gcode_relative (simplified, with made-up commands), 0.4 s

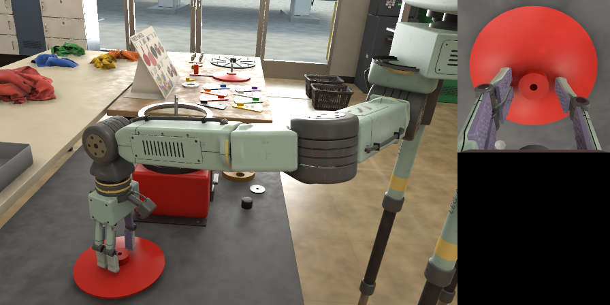R 782 192 43, 0 0 -100, -37 -93 0, 55. Base. Camera 568 794 554, 1 -91 -42, -100 -4 6

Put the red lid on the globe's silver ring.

G91 G1 X0.1 Y-0.2 Z-1.6 A0.0 B0.0 C0.0 S2.0
